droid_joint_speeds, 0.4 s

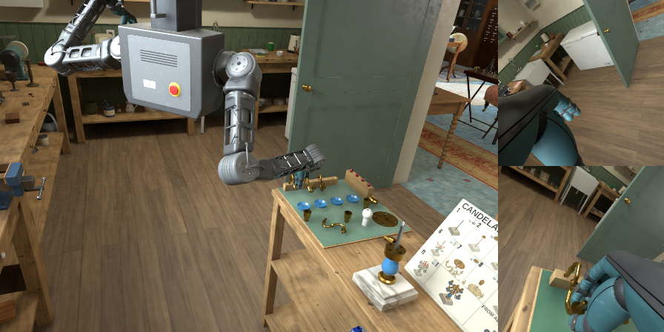R joints -40 13 35 117 64 -62 -56, 270 -423 88, 5 5 -100, 91 41 6, 13, tips 15 32 124, 24 61 126, 6 60 125, -11 43 56. L joints -35 69 84 123 90 -102 13, 325 501 572, 0 0 -100, -100 0 0, 96, tips 15 12 123, 21 -106 124, 4 -106 125, -13 -107 122. Torso joints 562. Base. Camera -1062 -793 861, 81 37 -46, 44 -89 6

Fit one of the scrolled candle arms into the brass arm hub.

[-0.06, 0.01, 0.33, 0.19, 0.07, -0.16, 0.28, 1.00, 0.000, 0.000, 0.000, 0.000, 0.000, 0.000, 0.000, 0.000, 0.000, 0.000, 0.000, 0.000, 0.00, 0.00, 0.00, 0.00, 0.00, 0.00, 0.00, 0.00, 0.000, 0.000, 0.000, 0.000, 0.000, 0.000, 0.000, 0.000, 0.000, 0.000, 0.000, 0.000, 0.000, 0.000, 0.000, 0.000]
